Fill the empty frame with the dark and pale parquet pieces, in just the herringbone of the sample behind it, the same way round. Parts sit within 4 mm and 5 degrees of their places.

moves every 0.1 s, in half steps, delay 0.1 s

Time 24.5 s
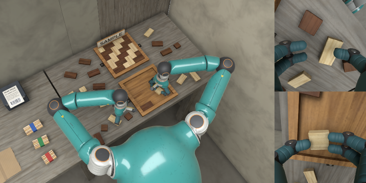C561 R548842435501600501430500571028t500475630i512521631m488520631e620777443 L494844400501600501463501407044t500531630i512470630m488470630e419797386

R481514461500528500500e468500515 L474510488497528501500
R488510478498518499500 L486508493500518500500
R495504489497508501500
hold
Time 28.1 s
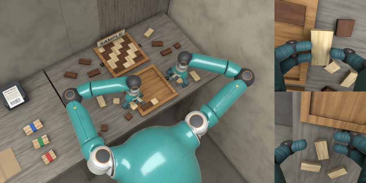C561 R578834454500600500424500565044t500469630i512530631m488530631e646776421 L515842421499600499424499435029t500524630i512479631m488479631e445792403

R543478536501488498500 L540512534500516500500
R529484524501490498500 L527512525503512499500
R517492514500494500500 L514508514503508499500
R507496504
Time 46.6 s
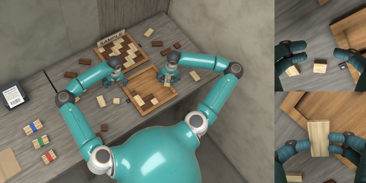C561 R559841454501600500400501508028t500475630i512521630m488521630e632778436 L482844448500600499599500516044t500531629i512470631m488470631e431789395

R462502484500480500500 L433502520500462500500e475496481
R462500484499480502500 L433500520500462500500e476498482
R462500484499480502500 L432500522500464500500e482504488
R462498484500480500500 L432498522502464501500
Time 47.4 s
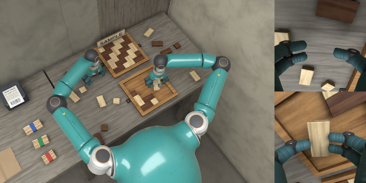C561 R544841448501600500402501479028t500475630i512521630m488521630e617779445 L455844456500600499577501563044t500531629i512470631m488470631e423789389

R462500484500482500500 L432500522502462501500
R464500486500480500500 L433500520502464501500
R461500486499480502500 L433500520502464501500
R461500486499480502500 L435500522500464500500
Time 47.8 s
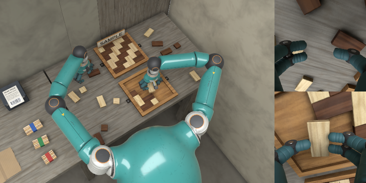C561 R535841444501600500406501465028t500475630i512521630m488521630e609779448 L440844461499600499557501582044t500531629i512470631m488470631e422789389

R462502484500480500500 L434502523500464500500
R464504486500480500500 L435502522501464503500
R467506488500480500500 L442504519501462503500
R473510489502482501500 L451506515502464501500
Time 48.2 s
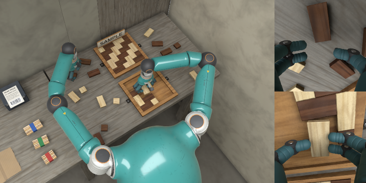C561 R527842441501600500414501450028t500475630i512521630m488521630e601780450 L425845466499600499528501596044t500531629i512470631m488470631e425790391

R481512492502484501500 L465508513502470501500
R487512494500488500500 L478508507500476500500
R494506498500494500500 L491506503
R498502499
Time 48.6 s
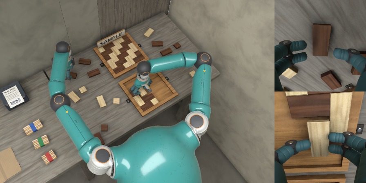C561 R525844440501600501417501444028t500475630i512521630m488521630e598782451 L421846467499600499515501599044t500531629i512470631m488470631e427791393

hold
hold
R500510500
R500518500498500499500 L499502502
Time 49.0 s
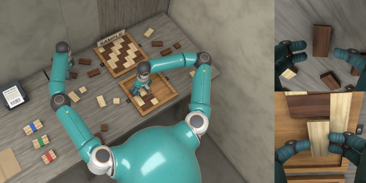C561 R524845440501600501417501444028t500475630i512521630m488521630e598782451 L421846467499600499515501599044t500531629i512470631m488470631e427791393

R500522500e499506502 L496514502
R500518500e497502501 L496526502t500497500i500503500m500503499
R499510497 L497528501t500496499i500502499m500502499
R498506492 L499522502502500501500t500495500i500503500m500504500
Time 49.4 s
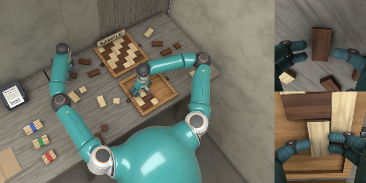C561 R524848440501600500417501444028t500475630i512521630m488521630e597783451 L420851467499600499515501599039t500528629i512472630m488472630e427793393

R498504492 L500514500t500496500i500505500m500505500
Rt500505498i500497499m500496499 L500508500m500505500
Rt500502499i500499500m500499500 Lt500498500i500505500m500505500
R500500500t500499500i500501500m500501500 L500502500t500498500i500505500m500505500
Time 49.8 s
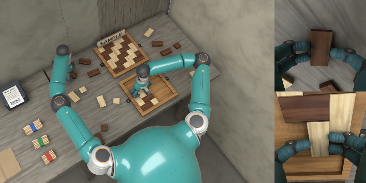C561 R524849439501600500417501444028t500475630i512521630m488521631e597783452 L420853467499600499515501599031t500525629i512477631m488477631e427794393

Rt500498500i500503500m500503500 Lt500498500i500505500m500505500
Rt500496500i500504500m500504500 Lt500502500i500501500m500501500
Rt500497500i500505500m500505500 Lt500499499i500501499m500501499
Lt500498499i500501499m500502499
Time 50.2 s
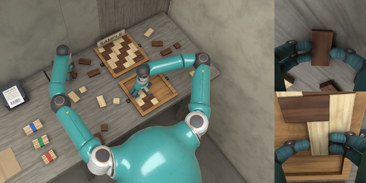C561 R524849439501600500417501444036t500472630i512525630m488525631e597783451 L420853467499600500515501599030t500525629i512479630m488478631e427794393

Lt500497499
Rt500501500 Lt500496499i500503499m500503499
R502496501t500497500i500504500m500504500 L500492500
R506490502 L500478500
R517482507 L508464498500496500500m500503499
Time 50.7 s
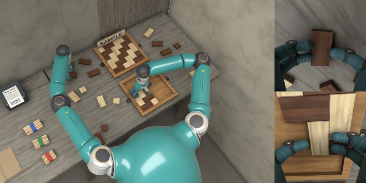C561 R525848439501600500417501444041t500470630i512529631m488529631e597783451 L420851467499600499515501599029t500525629i512479630m488479630e427793393

R534480513t500499500 L522458496500490500500t500495498i500503499m500504499
R556482521500502500500 L539462492500484500500
R575486528 L558472488500480500500t500494498i500504499m500505499
R584492532 L579484483500480500500
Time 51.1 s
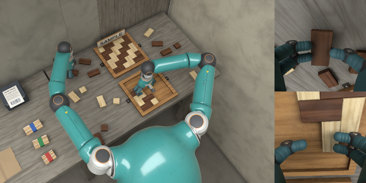C561 R536844444501600500417501444044t500469630i512530631m488530631e610781448 L428843466498600500504500600029t500524630i512479630m488479631e425789391

R588498534500502500500e588492462 L595492480498480499500
R589500533e585488456 L604498478498480499500
R589500533 L608500478500478500500
R588500534 L607502477500478500500
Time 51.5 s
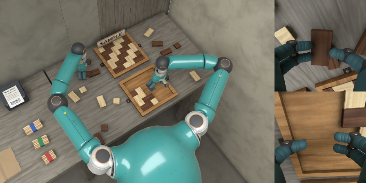C561 R553843450500600500416500445044t500469630i512530631m488530631e628780439 L447842462498600499491500600028t500524630i512479631m488479631e426788391

R588500534500502500500 L607498477499478497500
R588500534 L607500477499478497500
R588500534 L607500477498480499500
R588500534 L607500477498480499500e539488524
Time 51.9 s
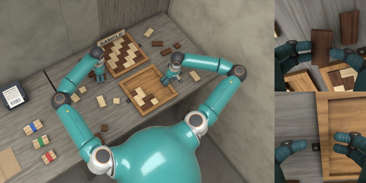C561 R574843458500600500416500446044t500469630i512530631m488530631e642779428 L473842457499600500473500596028t500524630i512479631m488479631e431788396

R589500533501502498500 L607500477500478500500e544486524
R589502533 L605500479500478500500e550496529
R589502533500502500500e528496458 L607504477498478499500e555502529
R583502531 L598504479498478499500
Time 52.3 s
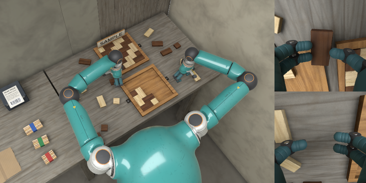C561 R591844465500600499415500447044t500469630i512530631m488530631e650778418 L494842453499600499459500591028t500524630i512479631m488479631e442786402

R570504528 L586506483501480498500
R554512519499502497500 L565516486500482500500
R538510516 L545512489500484500500
R522506510 L525508495501488498500
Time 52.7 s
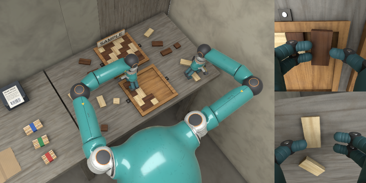C561 R606845470501600499415500448044t500469630i512530631m488530631e652777414 L512844449499600499445500584028t500524630i512479631m488479631e452787405

hold
R500500500 L503500499
hold
hold
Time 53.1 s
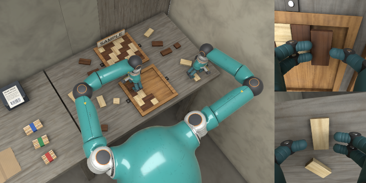C561 R607846471501600499415500448044t500469630i512530631m488530631e652777413 L513845449499600500443500582028t500524630i512479631m488479631e452787406

L500508500498502499500
R500502500 L498516499
R498512499502500501500 L499520497
R498522499t500503500i500497500m500497500 L499520497
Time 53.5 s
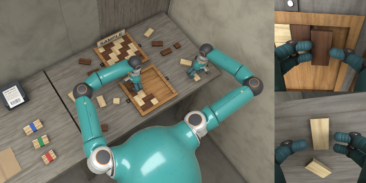C561 R607847471501600500415500448044t500469630i512530631m488530631e652777413 L513848448500600499444501583029t500524630i512479631m488479631e452788406

R501524498t500504499i500498499m500498499 L499514494
R500522500t500504500i500497500m500497500 L497506493
R500514500t500504500i500495500m500495500 L499502494
R498508499t500503500 L501500496t500495498m500504498
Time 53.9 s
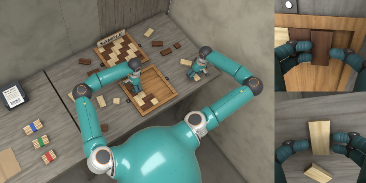C561 R607851471500600500415500448037t500473629i512527630m488527630e652777414 L513849447500600499444501583029t500524630i512479631m488479631e451789406

R500504500t500503500i500495500m500495500 L499500497t500498499i500501499m500501499
R500502500i500495500m500495500 L500500500t500501500i500499500m500499500
Rt500502500i500495500m500495500 Lt500502500i500497500m500497500
Rt500499500i500499500m500499500 Lt500504500i500496500m500496500
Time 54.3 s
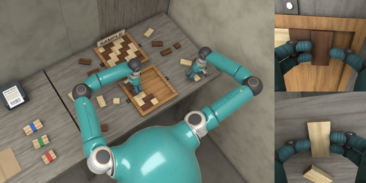C561 R607851471500600500415500448030t500475630i512522631m488522631e652777414 L513849447500600499444501583030t500525630i512478631m488478631e451789406

Rt500501499i500499499m500499499 Li500495500m500495500
Rt500502498m500499499 Lt500502500
Rt500504498i500497499m500497499
hold
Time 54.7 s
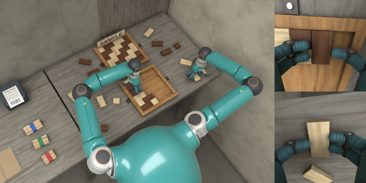C561 R607852471500600500415500448029t500475629i512521630m488522630e652777414 L513850447500600499444501583038t500528630i512474631m488474631e451789406

R500492500t500503499 L499496502500502500500t500503500i500496500m500496500
R500478500 L495490504
R493464496t500504499m500497499 L483482508500502500500
R482456491t500505499i500497499m500496499 L468478512500504500500
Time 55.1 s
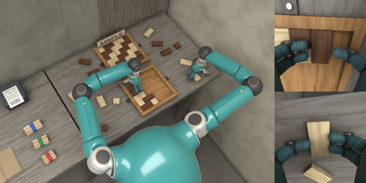C561 R606847470500600500415500448028t500475629i512521630m488521630e653777413 L511847448500600499445501584044t500531630i512470631m488470631e450788405

R467462481 L450480522
R450472471500498500500t500506498i500495499m500495499 L434488530500504500500
R433484460 L422494534500504500500
R421494452 L419498535502504501500
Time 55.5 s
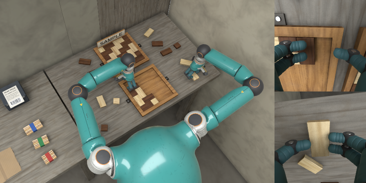C561 R598841465500600500415501447028t500476630i512521631m488521631e651777415 L500845453500600499448501585044t500531630i512470631m488470631e444787402

R415498448 L419498535502504501500
R410500447497498501500 L419500535499504502500
R410500447e463500548 L418500537499504502500
R411500446 L418502537502504501500
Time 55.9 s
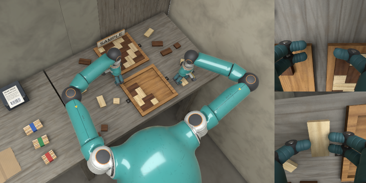C561 R580841454501600500416500446028t500476630i512521631m488521631e645777423 L482844460499600499450501587044t500531630i512470631m488470631e438788400

R411500446500498500500 L419500535502504501500
R411502446 L419502535500504500500
R418506450 L425504534500504500500
R428510457 L435506529502504501500
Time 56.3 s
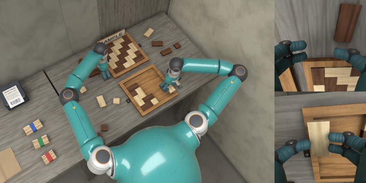C561 R561841442501600500416501445028t500476630i512521631m488521631e632778436 L464845468499600499453501588044t500531630i512470631m488470631e437789399

R443510467499498502500 L452508521502504501500
R461510476 L467508514502504501500
R478510486 L480506508
R492506494 L492504504
